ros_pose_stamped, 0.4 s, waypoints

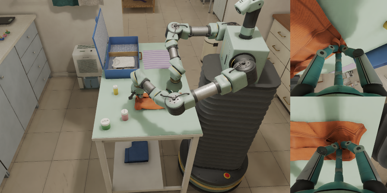R 379 68 898, 4 -25 -97, -94 33 -13, 4, tips 0 -5 148, 11 8 148, -9 7 148. L 592 64 876, 7 -43 -90, 100 9 4, 3, tips 0 10 148, 7 -4 149, -9 -6 149. Base. Camera 403 1185 1855, 10 -74 -66, -99 -13 -1
right_pose: {position: {x: 0.3786, y: 0.0683, z: 0.8978}, orientation: {x: 0.568, y: -0.813, z: 0.117, w: 0.055}}
right_gripper: {position: 0.0037}
right_thumb: {thumb_x: 0.0000, thumb_y: -0.0047, thumb_z: 0.1481}
right_index: {index_x: 0.0106, index_y: 0.0079, index_z: 0.1481}
right_middle: {middle_x: -0.0094, middle_y: 0.0068, middle_z: 0.1483}
left_pose: {position: {x: 0.5919, y: 0.0645, z: 0.8765}, orientation: {x: 0.660, y: 0.718, z: -0.137, w: 0.176}}
left_gripper: {position: 0.0034}
left_thumb: {thumb_x: 0.0000, thumb_y: 0.0101, thumb_z: 0.1481}
left_index: {index_x: 0.0070, index_y: -0.0040, index_z: 0.1489}
left_middle: {middle_x: -0.0092, middle_y: -0.0059, middle_z: 0.1488}
base: {forward: 0.0000, left: 0.0000, turn_left: 0.000}

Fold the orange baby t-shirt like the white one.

right_pose: {position: {x: 0.3786, y: 0.0694, z: 0.8961}, orientation: {x: 0.569, y: -0.812, z: 0.117, w: 0.056}}
right_gripper: {position: 0.0000}
right_thumb: {thumb_x: 0.0000, thumb_y: 0.0069, thumb_z: 0.1422}
right_index: {index_x: -0.0019, index_y: -0.0007, index_z: 0.1405}
right_middle: {middle_x: 0.0042, middle_y: -0.0024, middle_z: 0.1404}
left_pose: {position: {x: 0.5922, y: 0.0646, z: 0.8755}, orientation: {x: 0.659, y: 0.717, z: -0.139, w: 0.180}}
left_gripper: {position: 0.0000}
left_thumb: {thumb_x: 0.0000, thumb_y: -0.0015, thumb_z: 0.1426}
left_index: {index_x: -0.0080, index_y: 0.0047, index_z: 0.1400}
left_middle: {middle_x: 0.0053, middle_y: 0.0026, middle_z: 0.1401}
